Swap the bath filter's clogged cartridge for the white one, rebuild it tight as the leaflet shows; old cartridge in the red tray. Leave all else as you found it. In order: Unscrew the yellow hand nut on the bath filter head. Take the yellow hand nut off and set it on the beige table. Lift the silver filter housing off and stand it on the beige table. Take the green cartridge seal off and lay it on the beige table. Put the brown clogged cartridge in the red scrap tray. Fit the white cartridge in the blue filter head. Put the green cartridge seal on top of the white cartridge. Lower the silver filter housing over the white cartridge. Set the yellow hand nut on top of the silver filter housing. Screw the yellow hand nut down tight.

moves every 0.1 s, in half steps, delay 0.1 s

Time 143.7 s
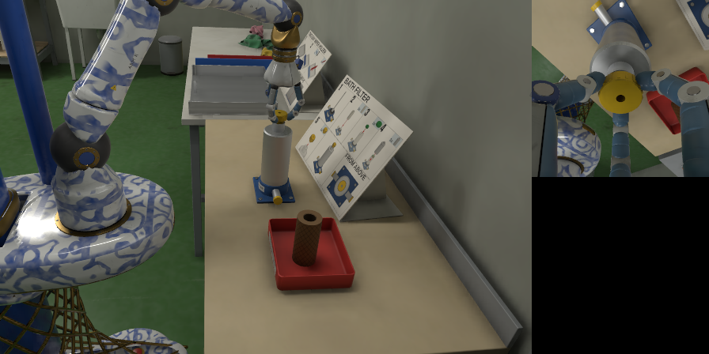C533 R515613503500600501540501409034t500476646i522513646m479513646e450534457

R500498498500616500500
R500498498500616500500t500527485i465482476m533478476
R500498500500616500500t500522489i470487483m526481483
R502498498500612500500t500524487i466487480m527477480
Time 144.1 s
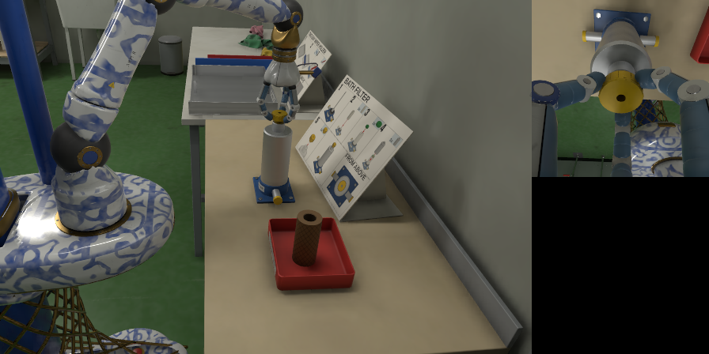C533 R515613503500600500457500410034t500475646i524510646m481515646e448534460

R502498498500578500500t500527485i461487475m528474477
R502498496500534500500t500529484i457489473m527470476
Ri456491473m524468476
Ri455493473m524466475
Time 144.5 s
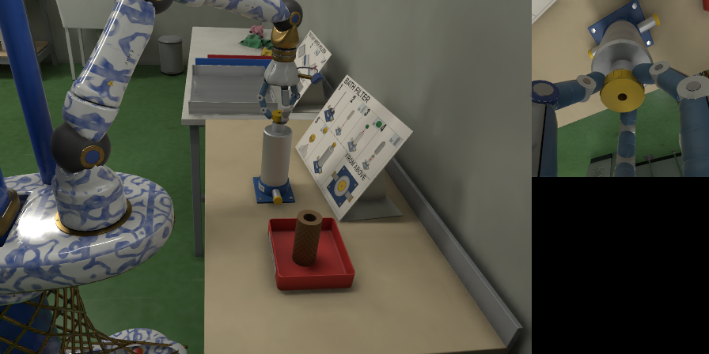C533 R515613504500600501422500437034t500475645i526506645m485519645e447534462

Rt500525487i461490476m526471477
Rt500511496i483497494m512489494
Rt500499500i501500500m501500500
Rt500499500i502501500m500501500
R500498498t500499500i502502500m500500499
Rt500499500i502502500m499500500
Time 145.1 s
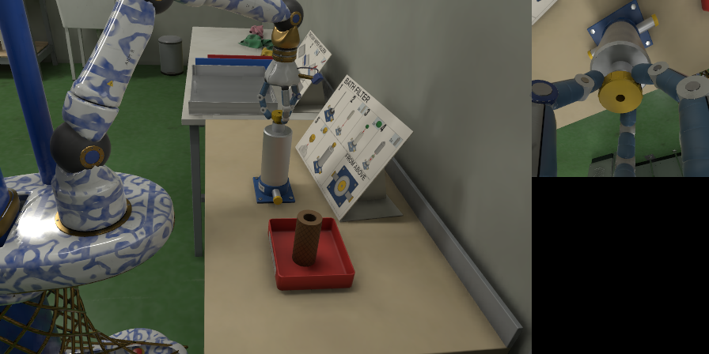C533 R515613503500600501422500438038t500473646i527505646m483521646e447534462

Rt500496499i503503500m496501499
Rt500489500i507508501m487503500
Rt500484501i510512501m481503501
Rt500482501i513514501m480504501
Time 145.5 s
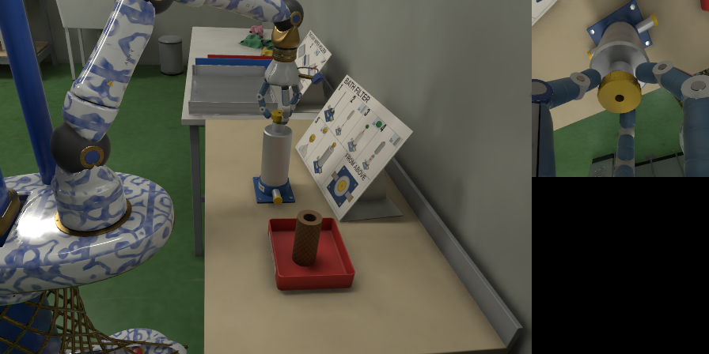C533 R515613503500600501422500438047t500468646i530510646m478522645e447534462

Rt500482500i515513500m482505500
Rt500486500i513510500m485506500
hold
Ri504504500m495502500
